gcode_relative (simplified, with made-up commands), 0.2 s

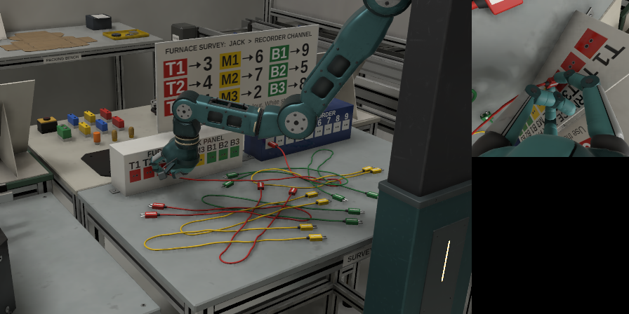R 488 309 56, 69 1 -72, 72 3 69, 25, tips 0 30 107, 14 8 149, -15 8 150. Base. Camera -835 1017 730, 75 -53 -39, -57 -82 3

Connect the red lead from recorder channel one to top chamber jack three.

G91 G1 X0.0 Y0.0 Z0.0 A0.0 B0.0 C0.0 S10.5
